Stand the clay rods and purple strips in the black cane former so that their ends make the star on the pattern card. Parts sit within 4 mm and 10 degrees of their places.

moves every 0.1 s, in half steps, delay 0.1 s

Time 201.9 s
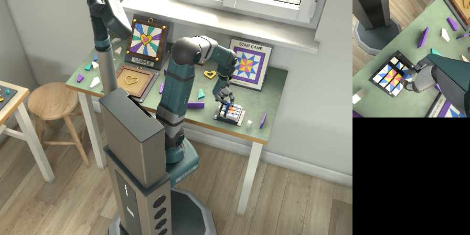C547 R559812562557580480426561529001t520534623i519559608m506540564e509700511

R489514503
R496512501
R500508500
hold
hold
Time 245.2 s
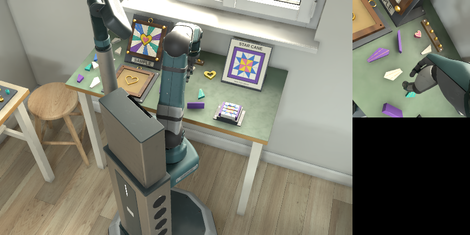C547 R510807597486580441519560577002t518532623i518558608m505540564e501705528

R430504565500570500500
R434506560502568500500
R446510551502558500500
R459512539502544500500
R475512525500528500500
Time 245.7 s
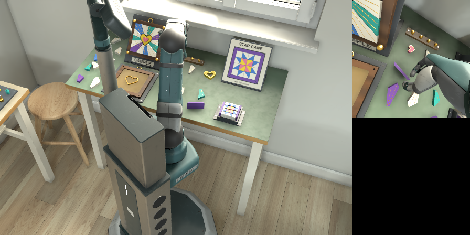C547 R494809612458580457556560557002t518532623i518558608m505540564e497709537

R487508511500514500500
hold
R498502500
R500500500502500500500
hold
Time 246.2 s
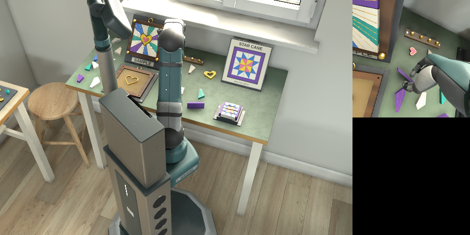C547 R492810614455580460559560553002t518532623i518558608m505540564e497710538

hold
hold
R500508500
R498516500
R498526500
R498532500
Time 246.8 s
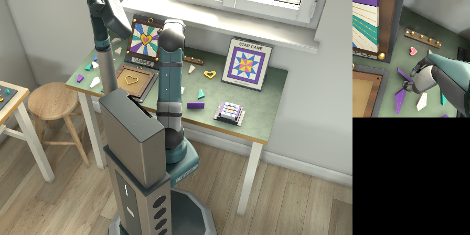C547 R492812614455580460560560553002t518532623i518558608m505540564e497711539

R498528500
R497520497
hold
R499502498
hold
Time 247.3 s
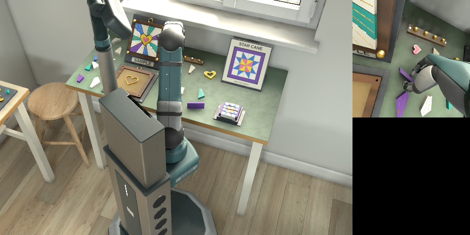C547 R491818613455580460560560553002t518532623i518558608m505540564e497712541

hold
hold
Rt500497500
Rt500507499
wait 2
Rt501507498
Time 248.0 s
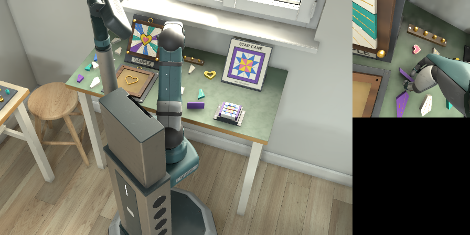C547 R491818613455580460560560553000t518537623i518558608m505540564e497712540

Rt501507498
Rt502507498
Rt502507498
hold
Rt501505499
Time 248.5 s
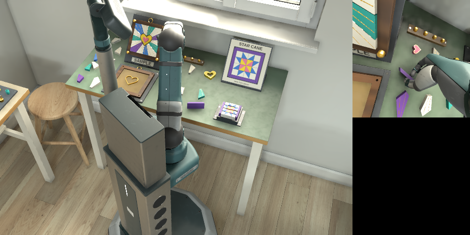C547 R491817613455580460560560553000t519542622i518559608m505540564e497712540

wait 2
R498498500
R498492500
R500478500
R502464499500502500500
R508450492500508500500
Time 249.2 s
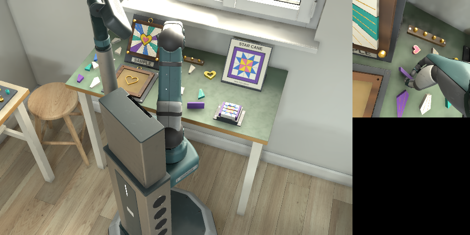C547 R491814613455580460560560553000t519543622i518560609m505540564e497711538

R517446482500518500500
R534454461500538500500
R549468442498556500500
R566482424498574500500
R577494412500586500500
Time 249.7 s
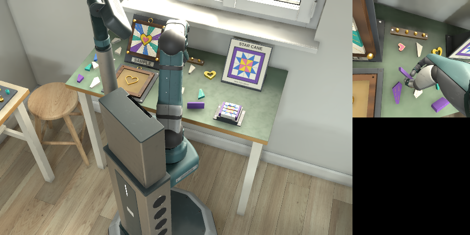C547 R497804606446580473571560536000t519543622i518560609m505540564e498705528

R581500405500594500500
R582502403498596500500
R582502403498596501500
R579500406500594500500
R577500406500594500500
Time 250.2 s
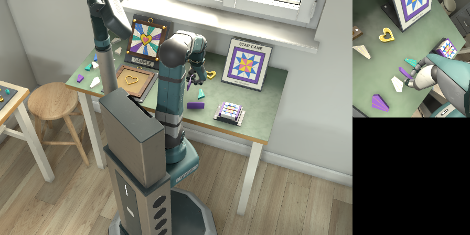C547 R519803581446580526572560466000t520543622i518560609m505540564e499697501

R576502408498594501500
R578502408498596501500
R578502410500596500500
R575500411500594500500
R574502417500592502500
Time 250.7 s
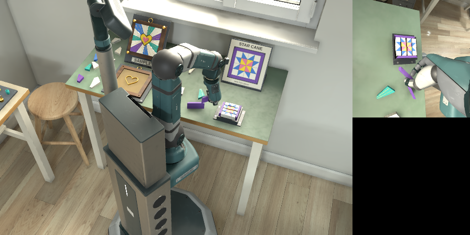C547 R540803558484580558522560423000t520543622i518560609m505540564e493697489

R567504428500580502500
R553504443500564500500
R536504462500544500500
R522502479500526500500
R510502492
